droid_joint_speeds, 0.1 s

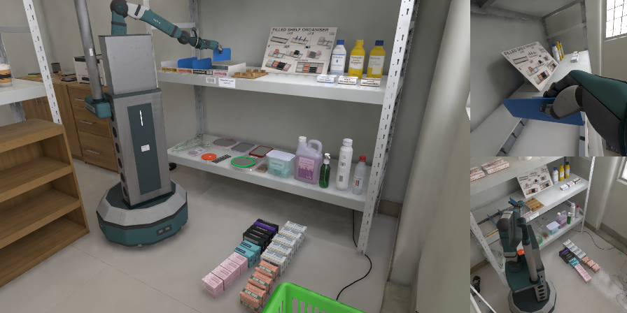R joints 110 2 119 -9 67, -106 -565 1078, 30 -81 -51, -92 -38 6, 0, tips 15 39 124, 23 53 125, 6 52 125. Torso joints 496. Base. Camera -1749 610 1253, 72 -57 -40, -62 -78 -1

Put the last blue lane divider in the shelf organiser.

[0.01, 0.07, -0.09, 0.08, -0.09, 1.00, 0.000, 0.000, 0.000, 0.000, 0.000, 0.000, 0.000, 0.000, 0.000, 0.000, 0.000, 0.000, 0.00]
